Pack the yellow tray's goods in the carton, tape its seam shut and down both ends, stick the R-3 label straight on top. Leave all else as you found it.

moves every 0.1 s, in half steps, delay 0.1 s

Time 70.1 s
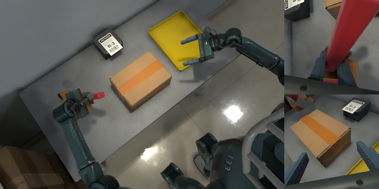C571 R543738380416555496495500600096e653728349 L436750335513583554525550417022e467709241

L491522511493526529500
L491522511495528531500
L491520511495528531500
L493522511493526529500
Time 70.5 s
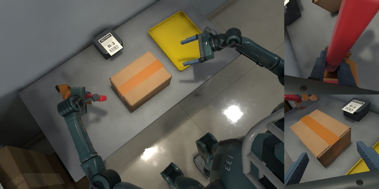C571 R543738380416555496495500600096e653728349 L434756338504588548494548413022e469709245

L493522511493526529500
L491522511493526529500
L491522511495528531500
L489522511495526531500
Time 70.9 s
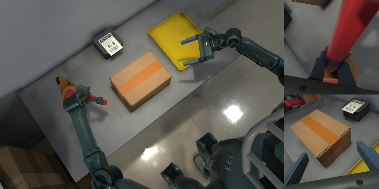C571 R543738380416555496495500600096e653728349 L433760340496590544472541413022e470709249

L491524511493526531500
L491524513493526529500
L491520513495526527500
L495512507498516518500
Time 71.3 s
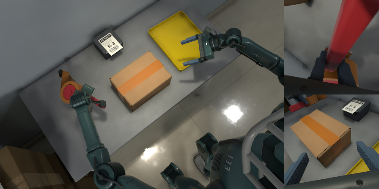C571 R543738380416555496495500600096e653728349 L431766342486590542448529420022e472710252

hold
hold
L500496500500500502500
L498498502500502504500
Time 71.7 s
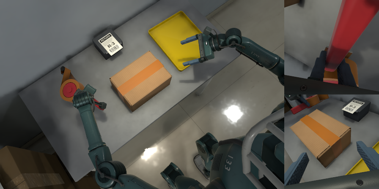C571 R543738380416555496495500600096e653728349 L431768343483589541443525422022e472710252

L497508506500510514500
L493518511497520525500
L491526513493526531500
L491526513493526531500
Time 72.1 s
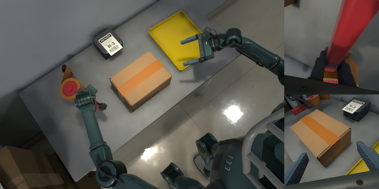C571 R543738380416555496495500600096e653728349 L430770344477588542433517428022e474711254

L493534511495524527500
L493540509497522523500
L497546506498514514500
L498544502501504508500
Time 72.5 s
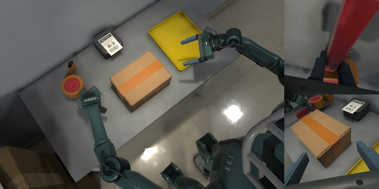C571 R543738380416555496495500600096e653728349 L428779347469585543420501440022e477714258

L500530500
L498514500500500500522
L498502502500500500500
hold
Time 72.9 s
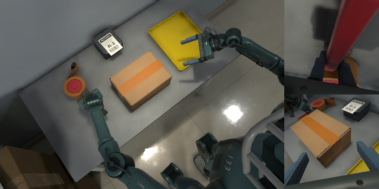C571 R543738380416555496495500600096e653728349 L428784347469585543420500441031e479715260

hold
hold
hold
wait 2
L502498498
